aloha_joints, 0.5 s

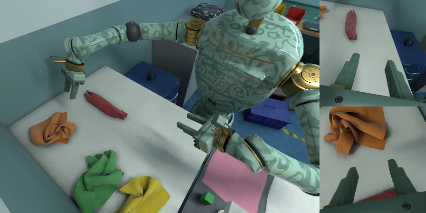R joints 97 54 -73 66 96 -78 35, 720 -453 905, 54 -1 -84, -1 -100 0, 50. L joints 79 43 -55 110 131 -64 -21, 504 31 988, -2 -92 -40, -100 2 0, 43. Torso joints 190. Base. Camera 761 140 1405, -45 -41 -79, -71 71 4
[1.384, 0.758, -0.962, 1.928, 2.289, -1.112, -0.361, 0.39, 1.700, 0.943, -1.268, 1.160, 1.680, -1.361, 0.604, 0.45, 0.190, 0.000, 0.000, 0.000]

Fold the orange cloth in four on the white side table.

[1.384, 0.758, -0.962, 1.928, 2.288, -1.112, -0.359, 0.39, 1.696, 0.886, -1.308, 1.138, 1.542, -1.337, 0.836, 0.40, 0.190, 0.000, 0.000, 0.000]
